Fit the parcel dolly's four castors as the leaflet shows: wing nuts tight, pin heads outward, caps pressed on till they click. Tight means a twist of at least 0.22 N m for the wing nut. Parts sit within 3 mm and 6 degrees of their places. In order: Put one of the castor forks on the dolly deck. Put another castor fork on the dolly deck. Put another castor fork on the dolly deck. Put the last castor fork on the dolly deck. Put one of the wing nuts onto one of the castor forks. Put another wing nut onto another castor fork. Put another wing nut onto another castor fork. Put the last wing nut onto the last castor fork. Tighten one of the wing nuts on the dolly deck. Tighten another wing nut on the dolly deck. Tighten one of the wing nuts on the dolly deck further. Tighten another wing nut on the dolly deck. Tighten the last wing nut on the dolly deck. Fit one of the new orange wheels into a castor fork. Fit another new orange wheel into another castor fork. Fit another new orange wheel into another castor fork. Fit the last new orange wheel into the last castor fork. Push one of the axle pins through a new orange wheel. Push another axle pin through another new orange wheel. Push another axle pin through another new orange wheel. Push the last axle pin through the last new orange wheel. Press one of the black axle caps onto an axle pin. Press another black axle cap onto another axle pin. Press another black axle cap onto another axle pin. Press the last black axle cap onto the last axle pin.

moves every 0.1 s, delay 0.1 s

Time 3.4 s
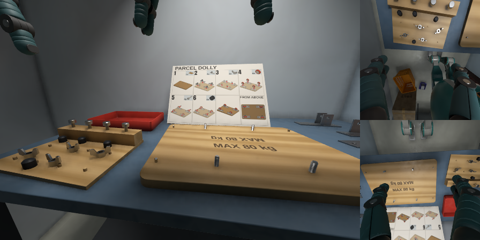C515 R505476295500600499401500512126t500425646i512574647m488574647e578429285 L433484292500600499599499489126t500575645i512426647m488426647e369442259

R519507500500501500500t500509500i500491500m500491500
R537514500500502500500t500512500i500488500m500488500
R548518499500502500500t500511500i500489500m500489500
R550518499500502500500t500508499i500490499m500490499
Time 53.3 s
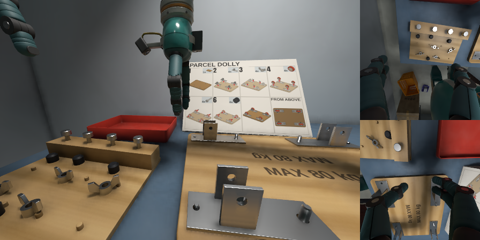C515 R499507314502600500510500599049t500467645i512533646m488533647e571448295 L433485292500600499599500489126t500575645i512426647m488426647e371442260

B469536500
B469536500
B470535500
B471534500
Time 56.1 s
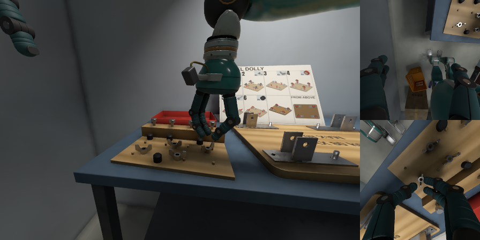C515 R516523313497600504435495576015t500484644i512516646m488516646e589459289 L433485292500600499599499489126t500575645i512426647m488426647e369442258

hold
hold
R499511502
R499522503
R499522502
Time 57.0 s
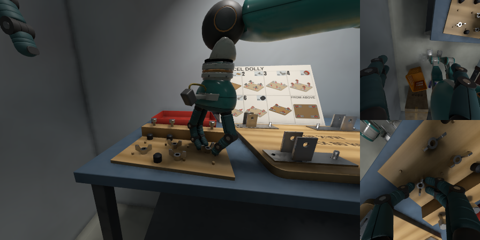C515 R516531314497600504435495576020t500481645i512518646m488518646e588464290 L433485292500600499599499489126t500575645i512426647m488426647e369442259

R500502500
hold
R500502500500499501500
Rt500499501
hold
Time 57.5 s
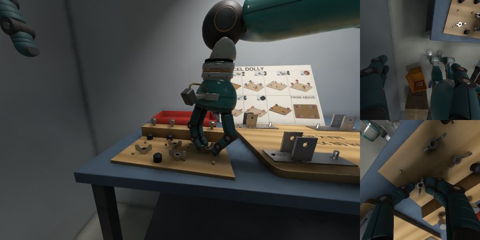C515 R516531314496600504435494576020t500481645i512518646m488518646e589464290 L433485292500600499599499489126t500575645i512426647m488426647e369442259

R500503500t500504500i500497500m500496500
Rt500505500
R500504500t500505500i500496500m500496500
Rt500505500i500496500m500495500
Rt500505500
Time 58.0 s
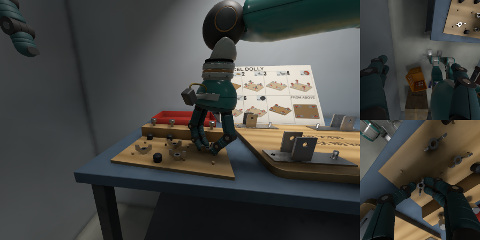C515 R516531314496600504435494575013t500484645i512515646m488514646e589464290 L433485292500600499599499489126t500575645i512426647m488426647e369442259

Rt500505500i500496500m500495500
Rt500502500i500496500m500495500
Rt500501500i500501500m500499500
Rt500504498i500499499m500498499
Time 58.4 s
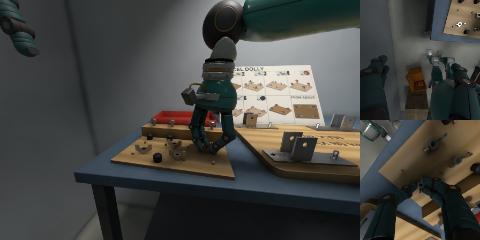C515 R516531314496600504435495575008t500486646i512512647m488510647e589464290 L433485292500600499599499489126t500575645i512426647m488426647e369442259

Rt500508497i500496498m500496498
Rt500509496i500494498m500495497
Rt500508497
Ri500494498
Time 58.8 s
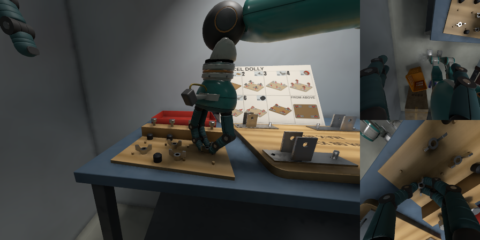C515 R516531314496600504435494575005t500488645i512512646m488509646e589464290 L433485292500600499599499489126t500575645i512426647m488426647e369442259

R500500500
R501487500500501500500
R504472499
R514463498500501500500t500504499i500496499m500498500e513477492
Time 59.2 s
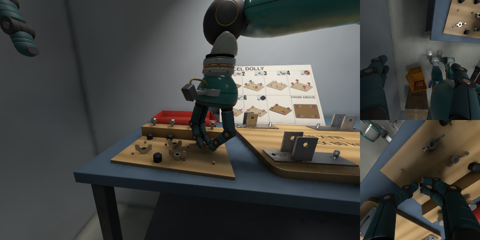C515 R516528314496600504435494576005t500488645i512513646m488510646e589463290 L433485292500600499599499489126t500575645i512426647m488426647e369442258

R526463496500502500500e522476486
R536470494500503500500
R543478493t500505498i500495498m500496498
R547486492500502500500
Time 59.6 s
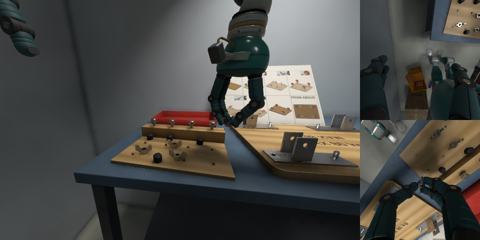C515 R529513312496600505438494578006t500488645i512513646m488510646e598454284 L433485292501600499599499489126t500575645i512426647m488426647e369442258

R548491492500502500500
R548496493499502499500
R549498493499503499500e532495465
R549501492e529495463
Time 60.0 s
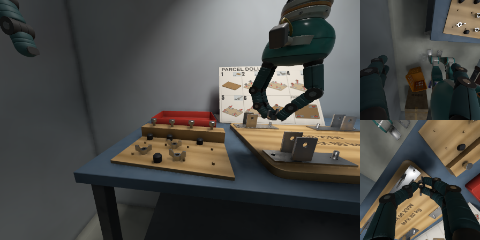C515 R550510309497600505440494580006t500488645i512513646m488510646e614452271 L433485291501600499599499489126t500575645i512426647m488426647e369442258

R549504493500502500500e526496462
R548507493500502500500e523500463
R544511493500502500500e519502466
R534513495500502499500e513502475
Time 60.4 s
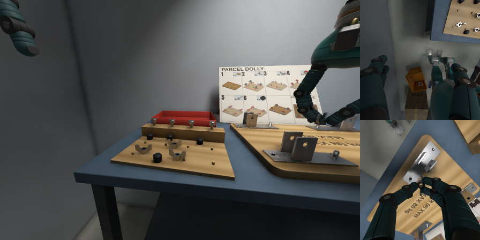C515 R571512306496600505443494582006t500488645i512513646m488510646e626450254 L433485292501600499599499489126t500575645i512426647m488426647e369442258

R521512497e507500485
R510508499i500495498m500497499
hold
hold
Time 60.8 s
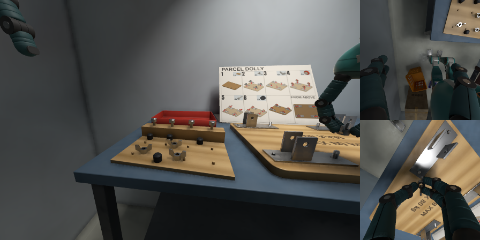C515 R579516305497600505444495582006t500488645i512512646m488510646e630451246 L433485292500600499599499489126t500575645i512426647m488426647e369442259

hold
hold
R495508496499501501500
R491515493498501502500
R492516494498500502500
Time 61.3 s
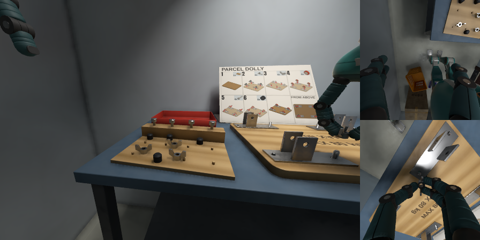C515 R578518303496600504444495583006t500488645i512512646m488510646e630451247 L433485292500600499599499489126t500575645i512426647m488426647e369442259

R495513497
R498508498499500501500
hold
hold
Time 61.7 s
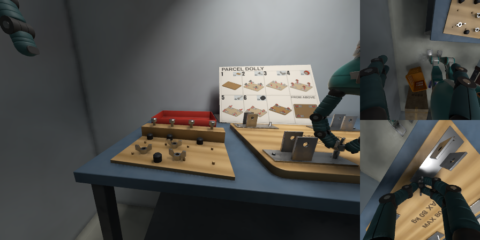C515 R576523302494600502444495583006t500488645i512512646m488510646e630453248 L433485292500600499599499489126t500575645i512426647m488426647e369442259

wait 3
R501503501
R501506501501500499500
R500508500
R500509500
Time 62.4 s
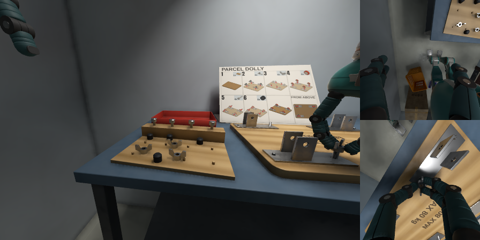C515 R576524302495600502444495583006t500488645i512512646m488510646e630454248 L433485292500600499599499489126t500575645i512426647m488426647e369442259

R500507500
hold
Rt500506498i500494498
Rt500507498i500493498
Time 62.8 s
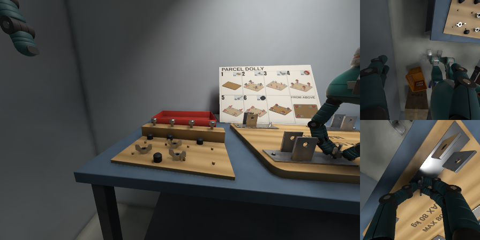C515 R576527302495600503444495583006t500487646i512513646m488510646e630455248 L433485292500600499599499489126t500575645i512426647m488426647e369442259

Rt500505498i500495498
Rt500502500i500498500m500499500
Rt500499500i500501500m500501500
Rt500498500i500502500m500502500
Rt500496500i500504500m500504500
Rt500495500i500505500m500505500
Rt500493500i500508500m500508500
Ri500504501m500507501
hold
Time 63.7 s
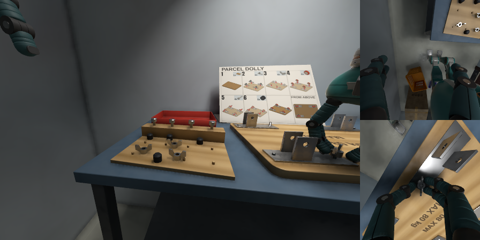C515 R576527302495600503444495583017t500482646i512518646m488515646e630455248 L433485292500600499599499489126t500575645i512426647m488426647e369442259

hold
hold
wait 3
R500497500
R499483500500502500500
